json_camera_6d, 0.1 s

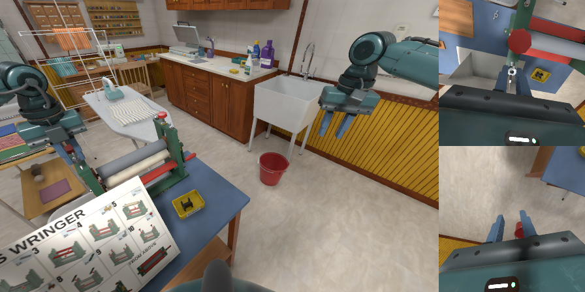R 316 -39 485, -1 79 62, -97 -17 20, 34. L -397 31 469, -1 79 62, 72 -42 55, 17. Base. Camera 623, 0 -79 -62
{"right": {"position": [0.316, -0.039, 0.485], "rotation": [-0.258, 0.593, -0.763, -0.966, -0.166, 0.198], "gripper": 0.034}, "left": {"position": [-0.397, 0.031, 0.469], "rotation": [-0.698, -0.445, 0.560, 0.716, -0.425, 0.554], "gripper": 0.017}, "base": [0.000, 0.000, 0.000]}

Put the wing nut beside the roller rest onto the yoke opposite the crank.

{"right": {"position": [0.316, -0.039, 0.485], "rotation": [-0.258, 0.593, -0.763, -0.966, -0.166, 0.198], "gripper": 0.034}, "left": {"position": [-0.397, 0.035, 0.473], "rotation": [-0.698, -0.446, 0.560, 0.716, -0.425, 0.554], "gripper": 0.010}, "base": [0.000, 0.000, 0.000]}
